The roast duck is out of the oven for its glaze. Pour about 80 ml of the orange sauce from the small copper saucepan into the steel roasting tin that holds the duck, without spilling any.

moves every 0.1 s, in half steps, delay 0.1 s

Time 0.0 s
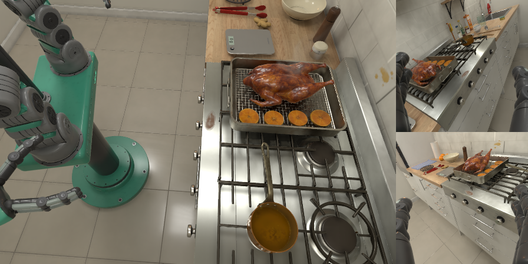C561 R428615290571519568567512427126t500425646i512574647m488574647e335584284 L440614445553509416421541455126t500575645i512426647m488426647e358566487

hold
Rt500498499i500503499m500503499
Rt500490494i500510495m500510495
Rt500481487i500520488m500520488
Rt500477483i500524484m500524484
Rt500481485i500520486m500520486
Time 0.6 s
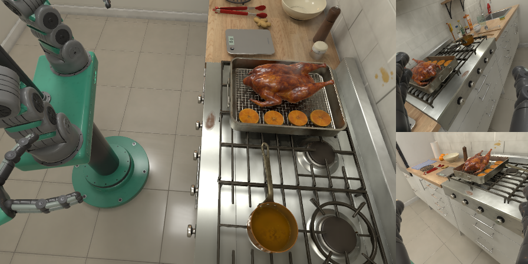C561 R428615290571519568567512427126t500409635i512590638m488590638e334584284 L440614445553509416421541455126t500575645i512426647m488426647e358566487

hold
hold
hold
R502500499t500501500i500499500m500499500
R512504499500502500500t500506505i500493504m500493504
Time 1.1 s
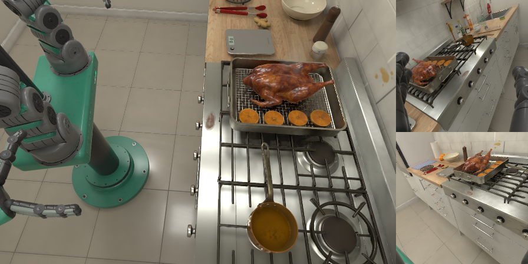C561 R428615290571519568567512427126t500398626i512602629m488602629e335584284 L440614445553509416421541455126t500575645i512426647m488426647e358566487

R526510495498506501500t500512510i500487508m500487508
R547520490496512501500t500512510i500487508m500487508
R569528486495518504500t500512509i500489507m500489507
R585534486493520504500t500506504i500495503m500495503
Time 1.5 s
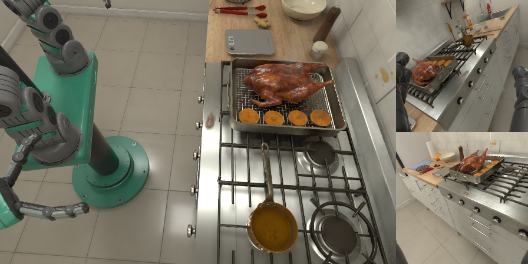C561 R436618288575520564563511423126t500409635i512589637m488589637e339585282 L440614445553509416421541455126t500575645i512426647m488426647e358566487

R594538485491522505500t500501501i500499501m500499501
R599540484490526503500t500500501i500500501m500500501
R601540481490528503500t500511505i500492504m500492504
R599538482493526504500t500502501i500498501m500498501
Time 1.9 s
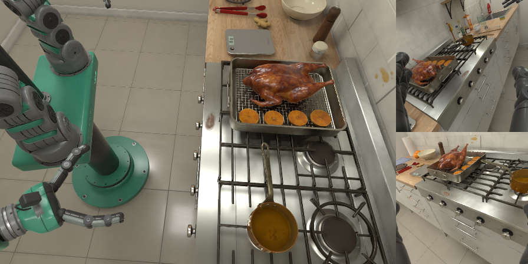C561 R456626284583525550550508414126t500412638i512586639m488586639e349587279 L440614445553509416421541455126t500575645i512426647m488426647e358566487

R599540484493526504500t500506503i500495502m500495502
R599540484491526505500t500496498i500502499m500502499
R601540483490528503500t500498499
R601540481490528503500t500497499
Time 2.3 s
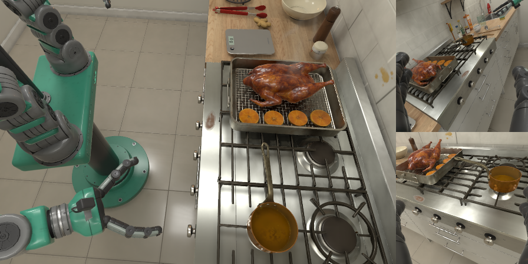C561 R477634280589530535535505407126t500417640i512582641m488582641e362591276 L440614445553509416421541454126t500575645i512426647m488426647e358566487

R601540481491528505500
R601540483491526505500
R602542485491526505500
R600544486492528502500
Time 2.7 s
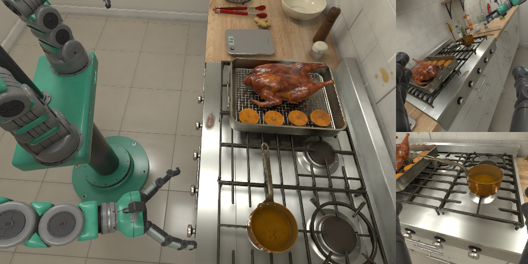C561 R498642275592534518519500402126t500415640i512583640m488583640e379595273 L440614445553509416421541455126t500575645i512426647m488426647e358566487

R600542486492528502500
R592538486492526502500
R582532487492522502500
R559524489494518502500
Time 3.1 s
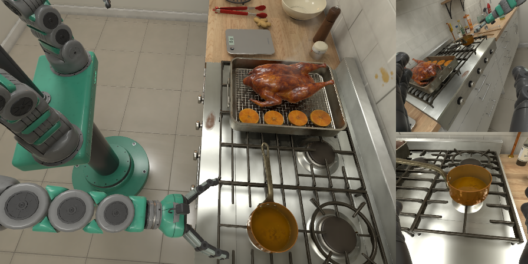C561 R518650272593536501503496400126t500415640i512584640m488584640e397602272 L440614445553509416421541454126t500575645i512426647m488426647e358566487

R538518495494512502500
R518510499
R506504500500504500500
hold
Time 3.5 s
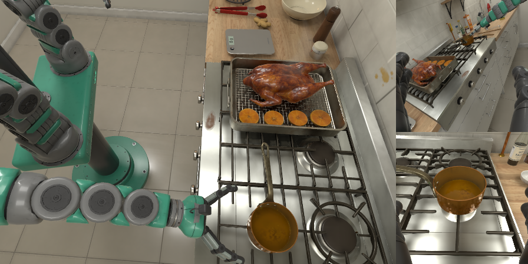C561 R525653270593537494496493400126t500415640i512584640m488584640e402604273 L440614445553509416421541455126t500575645i512426647m488426647e358566487

hold
R506508500t500502501i500499501m500499501
R515518500t500504502i500500501m500500501
R521528502499500498500t500508504i500497502m500497502
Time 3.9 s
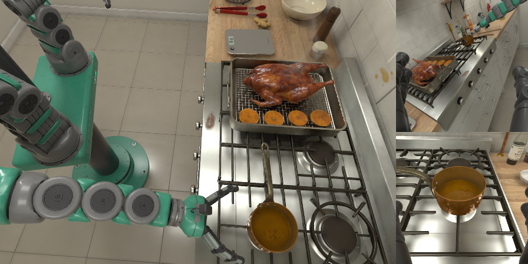C561 R526654270593537493496494400126t500416640i512583641m488583641e403606273 L440614445553509416421541455126t500575645i512426647m488426647e358566487

R525532501t500501500i500499500m500499500
R532536501499502496500i500499501m500499501
R537542500
R544546502499502496500
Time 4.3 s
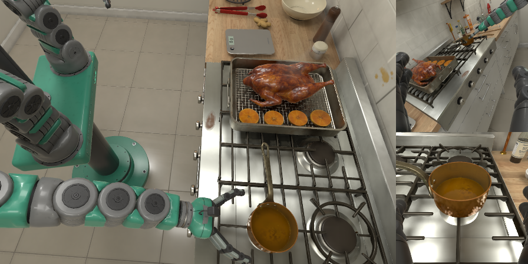C561 R532662270593536493495493400126t500418641i512582642m488582642e410613272 L440614445553509416421541455126t500575645i512426647m488426647e358566487

R548542501t500499500
R551532502499502498500
R550520500
R545516497
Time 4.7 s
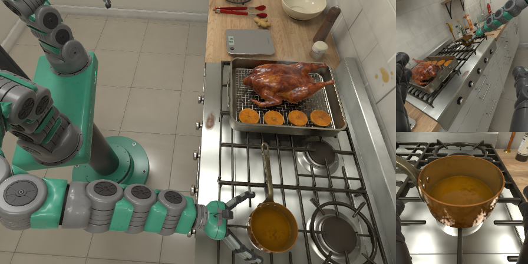C561 R542670271594534493495493400126t500417641i512582642m488582642e422618274 L440614445553509416421541454126t500575645i512426647m488426647e358566487

R536512496
R526510497i500497501m500497501
R517504495t500504502i500495502m500495502
R511502495t500501501i500497502m500497502
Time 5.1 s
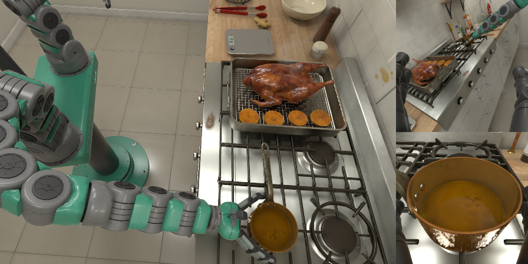C561 R549672270594534493495493400126t500417641i512581643m488581643e428619276 L440614445553509416421541455126t500575645i512426647m488426647e358566487

R506500498t500502501i500498501m500498501
Rt500507503i500494502m500494502
Rt500501501i500500499m500500499
Ri500502499m500502499
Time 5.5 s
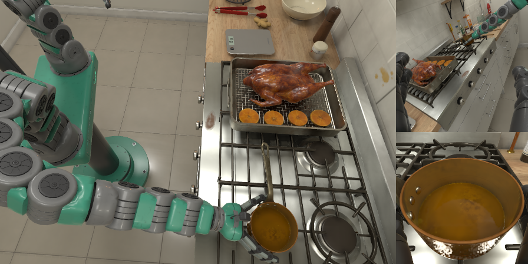C561 R550672270594534492494493400126t500422643i512576645m488576645e429619276 L440614445553509416421541455126t500575645i512426647m488426647e358566487

Rt500501501i500499501m500499501
Rt500505502i500499501m500499501
Rt500507502i500497502m500497502
Rt500506502i500497502m500497502
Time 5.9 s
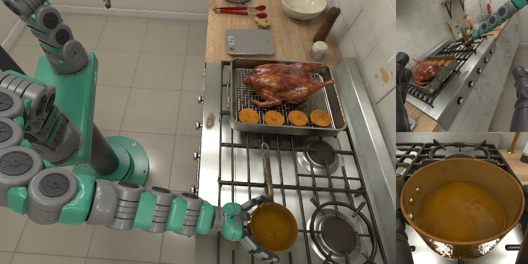C561 R550672270594534492494493400126t500424644i512576645m488576645e429618276 L440614445553509416421541455126t500575645i512426647m488426647e358566487

Rt500498500
Ri500496501m500496501
Ri500501499m500495500
Rm500495500
Rt500501500m500495500
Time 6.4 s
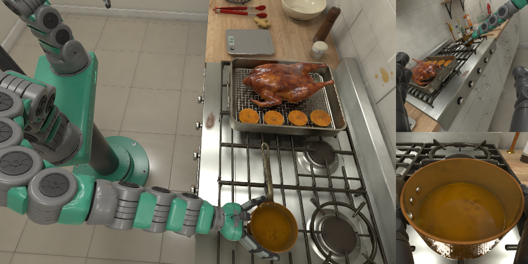C561 R550672270594534492494493400126t500422644i512575645m488568647e429618276 L440614445553509416421541455126t500575645i512426647m488426647e358566487

Ri500501500m500495500
Rm500495500
Rt500507503i500494503m500498501
Rt500520507i500483505m500488503
Rt500533508i500473506m500477504
Rt500537506i500471505m500470503
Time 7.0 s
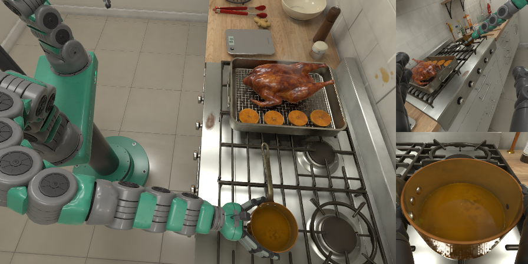C561 R550672270594534492494493400124t500427646i512570647m488566647e429618276 L440614445553509416421541455126t500575645i512426647m488426647e358566487

Rm500470503
Rt500534506m500469503
hold
hold
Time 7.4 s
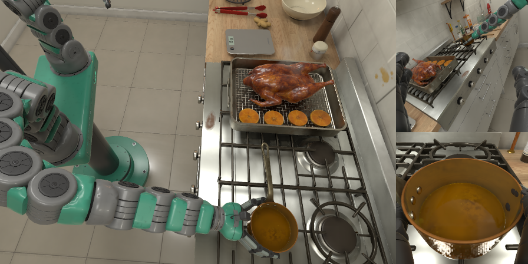C561 R550672270594534492494493400122t500428646i512569647m488566647e429619276 L440614445553509416421541455126t500575645i512426647m488426647e358566487

R502492499
R502484499e505478503
R499470498e506462505
R498462499e502456506
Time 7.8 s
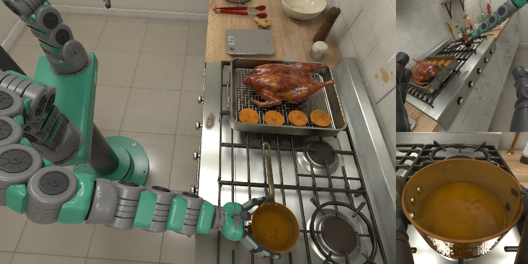C561 R551669270594534492494493400122t500428646i512569647m488566647e430615276 L440614445553509416421541455126t500575645i512426647m488426647e358566487

R498462499e500464506
R498472501e499476504
R500484500e499488502
hold
